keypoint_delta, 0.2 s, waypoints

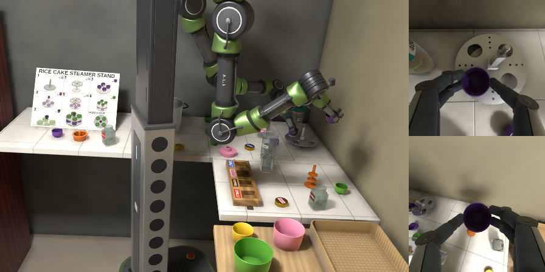R 505 463 1301, 70 65 29, 38 0 -92, 41, tips 0 -29 145, 12 29 147, -12 29 146. L 525 747 1823, 53 85 0, -6 3 -100, 41, tips 0 29 145, 12 -30 146, -12 -29 146. Base. Camera 1708, 3 41 91, 100 -8 0

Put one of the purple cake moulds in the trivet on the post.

R500500500506500486494500514t500510497i500491498m500493499 L499503502502499513499501484t500490497i500509498m500508498 B500500500
